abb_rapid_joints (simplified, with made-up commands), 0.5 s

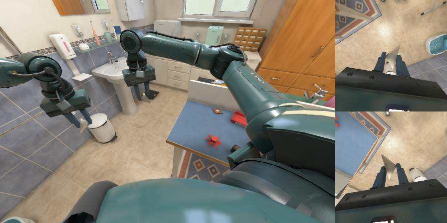R joints 94 32 -82 88 93 -101 -124, 501 -140 1118, 0 -1 -100, -1 100 -1, 29. L joints 111 24 -113 87 -70 79 56, 498 105 1083, 0 1 -100, 1 100 1, 29. Torso joints 473. Base. Camera 101 -39 1405, 63 -35 -69, -48 -88 0
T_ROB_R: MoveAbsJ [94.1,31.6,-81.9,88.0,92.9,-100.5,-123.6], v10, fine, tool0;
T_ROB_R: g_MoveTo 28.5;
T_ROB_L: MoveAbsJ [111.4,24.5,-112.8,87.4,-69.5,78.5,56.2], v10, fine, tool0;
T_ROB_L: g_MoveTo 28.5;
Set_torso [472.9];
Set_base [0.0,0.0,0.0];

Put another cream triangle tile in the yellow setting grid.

T_ROB_R: MoveAbsJ [94.2,31.5,-81.9,87.8,92.9,-100.6,-123.7], v100, fine, tool0;
T_ROB_R: g_MoveTo 21.7;
T_ROB_L: MoveAbsJ [111.3,24.5,-112.8,87.4,-69.5,78.5,56.0], v200, fine, tool0;
T_ROB_L: g_MoveTo 21.7;
Set_base [62.1,47.8,-8.3];
